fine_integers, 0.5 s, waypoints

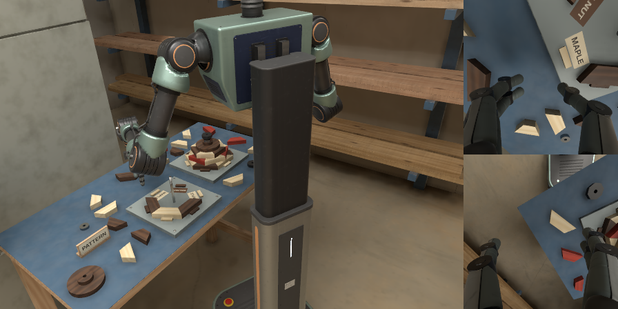R 376 -300 183, 0 0 -100, 0 100 0, 126, tips 0 -75 146, 12 74 147, -12 74 147. L 368 365 82, 0 0 -100, -100 5 0, 54, tips 0 36 146, 12 -35 147, -12 -35 147. Base. Camera -916 583 883, 77 -39 -50, -48 -88 -6
37639,-30016,18321,6,-31399,6,12610,0,-7491,14557,1151,7366,14673,-1152,7365,14673,36817,36460,8192,21582,-22780,43,5405,0,3598,14568,1152,-3529,14696,-1151,-3506,14689,0,0,0

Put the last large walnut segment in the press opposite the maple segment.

37643,-30044,18299,5,-31403,-20,12610,0,-7487,14560,1151,7360,14675,-1151,7360,14675,52438,38922,6725,18134,-25689,-31,5480,0,3632,14572,1152,-3569,14700,-1152,-3546,14693,4,-18,-2
